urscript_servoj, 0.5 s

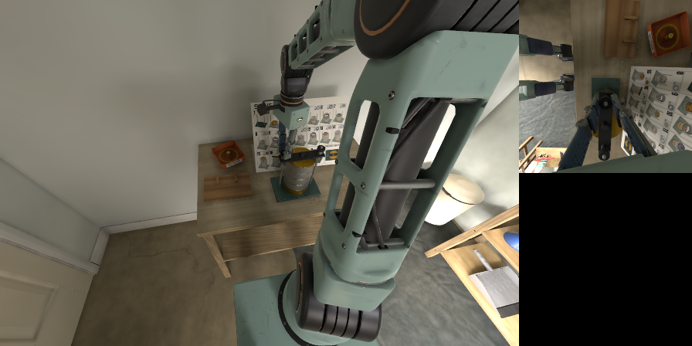R joints 19 15 15 109 -4 57 70, 463 -46 232, 0 1 -100, 95 30 0, 27. Torso joints 340. Base. Head -10 50. Camera -4 122 692, 63 -11 -77, -17 -98 0
servoj([0.3358, 0.2594, 0.2601, 1.8976, -0.0723, 0.9929, 1.2224])
rq_move(204)
set_torso([0.340])
set_base([0.000, 0.000, 0.0000])
set_head([-0.1740, 0.8719])

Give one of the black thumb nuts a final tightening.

servoj([0.1602, 0.2529, 0.0586, 1.8969, -0.0171, 0.9944, 2.3886])
rq_move(225)
set_base([0.000, 0.000, 0.0001])
